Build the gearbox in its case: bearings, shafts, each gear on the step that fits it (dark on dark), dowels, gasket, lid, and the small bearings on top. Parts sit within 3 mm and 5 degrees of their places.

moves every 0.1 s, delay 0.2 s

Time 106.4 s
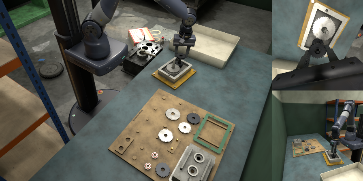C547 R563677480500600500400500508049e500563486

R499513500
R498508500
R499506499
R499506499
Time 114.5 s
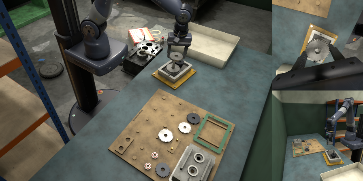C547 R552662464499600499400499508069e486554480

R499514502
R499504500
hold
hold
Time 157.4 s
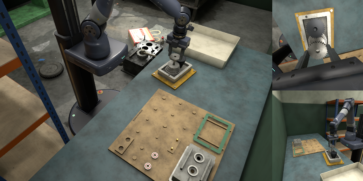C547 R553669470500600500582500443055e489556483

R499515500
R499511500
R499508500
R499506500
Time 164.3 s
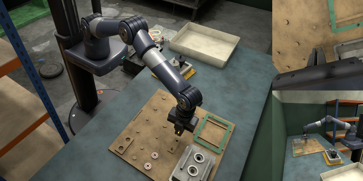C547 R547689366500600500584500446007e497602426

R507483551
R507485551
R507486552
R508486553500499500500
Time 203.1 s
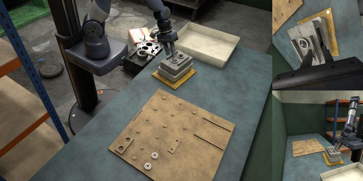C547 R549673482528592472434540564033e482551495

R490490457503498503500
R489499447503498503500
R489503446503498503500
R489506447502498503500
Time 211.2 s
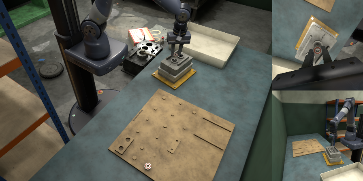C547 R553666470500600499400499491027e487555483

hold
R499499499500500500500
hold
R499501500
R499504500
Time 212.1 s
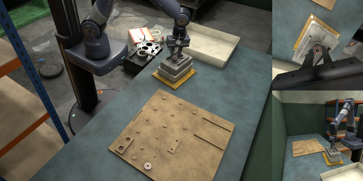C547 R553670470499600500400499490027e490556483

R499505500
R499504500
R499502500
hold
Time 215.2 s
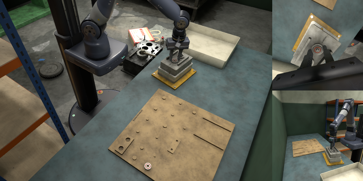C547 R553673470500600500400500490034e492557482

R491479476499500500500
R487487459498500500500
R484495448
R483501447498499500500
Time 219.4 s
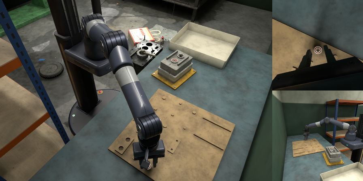C547 R513697330502599485401500487040e479610412

hold
R499499501500499500460
hold
hold
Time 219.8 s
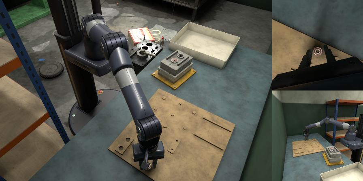C547 R513699330502599485401500487039e479611412

R500499501
hold
hold
R500486502
R501472505
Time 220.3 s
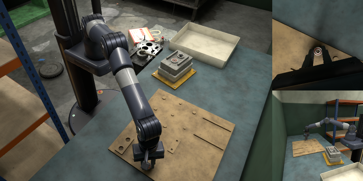C547 R513699331502599485401500487026e479611412

R504461514
R508460526
R513465536
R514474544
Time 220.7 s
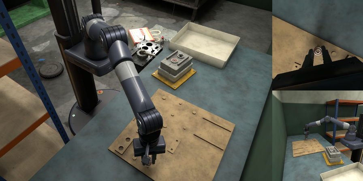C547 R513689333502599485401500487026e479602414

R516481548
R517485550500499500500
R517490551
R517492551
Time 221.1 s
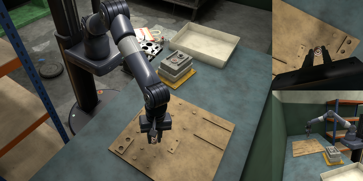C547 R519677351502599485401500486026e481583426

R516492550
R516492550501499500500
R517492551
R517492551
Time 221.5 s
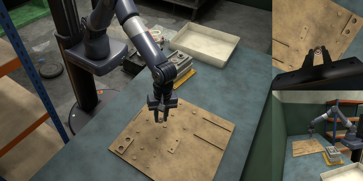C547 R527674372502599484401500486026e483571439

R517493551
R517493551
R517493551
R517492551500499500500
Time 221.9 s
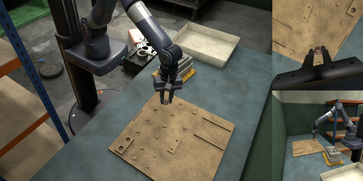C547 R534671394502599485401500485026e484563452

R517492550
R517492551
R516493550
R516493551501499500500
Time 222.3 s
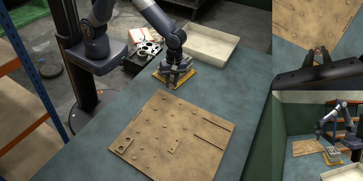C547 R543667419502599484401500484026e485557466

R517493550
R517492550
R516493550
R517493551
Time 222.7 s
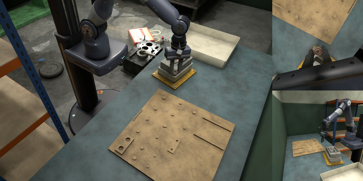C547 R549665438502599484401500483026e486556474

R517494550
R517497550501499500500
R517501549
R515507545
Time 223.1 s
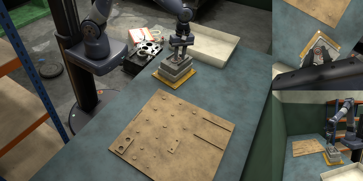C547 R558662463502599484401499483026e489555485

R510514532
R504517516
R501511505
hold
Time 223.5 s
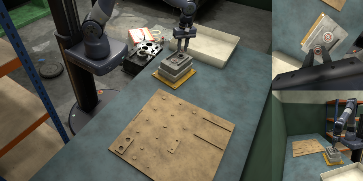C547 R563665478502599485402499482026e493558490

R499500499
hold
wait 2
R498499498
hold
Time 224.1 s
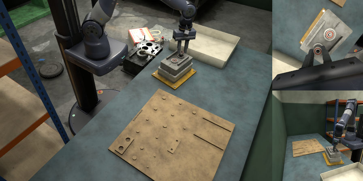C547 R564668480502599485402499482026e495559491

R498499498
hold
hold
hold
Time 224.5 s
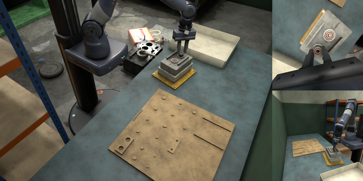C547 R563668479502599485402499482026e495559490

R499501500
R500503500
R500504500
R499504500
R499504500
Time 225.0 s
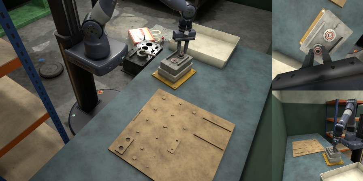C547 R564669479502599485402499482026e496559490

R499504500
R499504499
R499504499
R499503500
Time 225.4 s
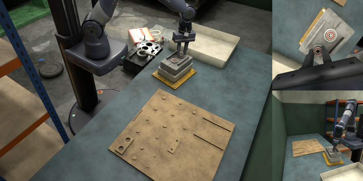C547 R564672479502599485402499482026e497560490

hold
hold
hold
R499499499500500499510
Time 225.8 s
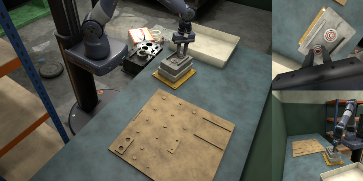C547 R564673480502599485402499482026e497560490

R499499499500500499508
hold
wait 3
R498488500
R494476500500500500504
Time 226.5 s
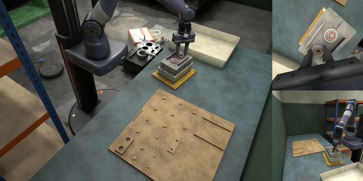C547 R564673479503599485402500482034e497560490

R482467502
R468464503500499500508
R458465504
R453469504501500501509
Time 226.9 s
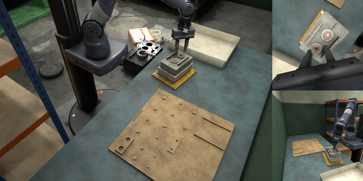C547 R559662480503599485402500482042e486553491

R451473504
R452476504500500500505
R460482504
R471489503
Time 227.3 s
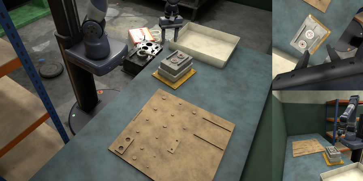C547 R539649482503599486402500482059e463545492

R485495501
hold
R499500500
hold
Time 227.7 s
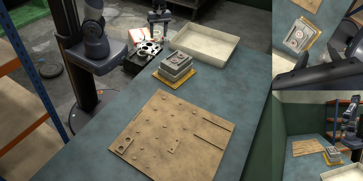C547 R529645483503599485402501481060e454544492

hold
hold
hold
R500500499
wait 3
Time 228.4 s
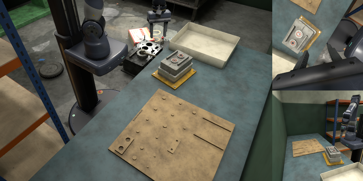C547 R529645483503599485402500481060e455544492

hold
hold
hold
hold
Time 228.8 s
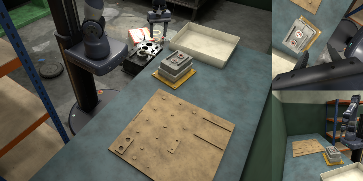C547 R529645483503599485402500481060e455544492

hold
hold
hold
hold
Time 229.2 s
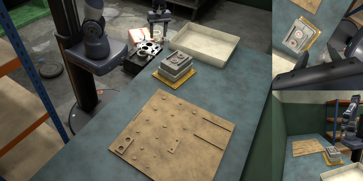C547 R529645483503599485402500481060e455544492

done
